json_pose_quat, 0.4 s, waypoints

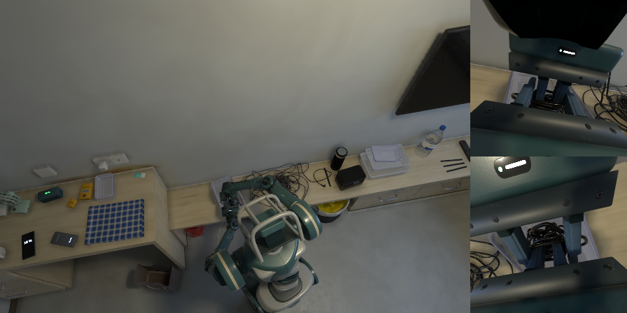R 515 -28 68, 0 -1 -100, 40 91 -1, 15. L 526 -30 101, 90 -41 -13, -41 -91 0, 49. Base. Camera -240 236 1998, 46 -21 -86, -52 -85 -7
{"right": {"position": [0.515, -0.028, 0.068], "rotation": [0.002, -0.207, -0.978, 0.003], "gripper": 0.015}, "left": {"position": [0.526, -0.030, 0.101], "rotation": [0.138, 0.736, -0.158, 0.644], "gripper": 0.049}, "base": [0.000, 0.000, 0.000]}

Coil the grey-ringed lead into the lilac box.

{"right": {"position": [0.515, -0.027, 0.091], "rotation": [0.003, -0.207, -0.978, 0.003], "gripper": 0.013}, "left": {"position": [0.525, -0.029, 0.098], "rotation": [0.136, 0.738, -0.159, 0.641]}}
